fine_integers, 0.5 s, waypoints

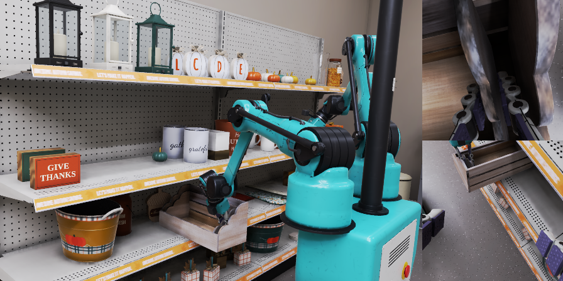R 483 -509 854, 41 46 -79, 74 -67 0, 116. L 603 -202 522, -1 -46 -89, -100 7 -2, 16. Camera -352 1003 1103, 66 -74 -14, -75 -67 4
48345,-50933,85379,-25035,-11151,-8649,11600,60328,-20218,52202,18822,-20239,4885,1589

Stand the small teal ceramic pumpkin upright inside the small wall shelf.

52572,-44132,85042,-25957,-9296,-9370,11598,60486,-17836,56875,18750,-20163,4986,1586
